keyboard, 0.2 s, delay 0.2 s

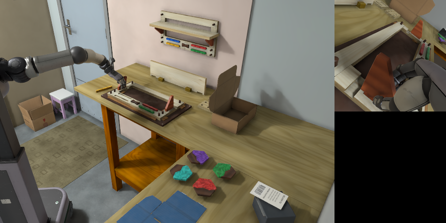R -290 789 1596, 19 96 23, 79 -1 -61, 26, tips 14 20 104, 18 59 105, 4 57 105, -11 58 102. Base. Camera 1728, 0 53 85, 100 -1 0

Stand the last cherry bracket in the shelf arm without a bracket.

> a1 w1 j1 x1
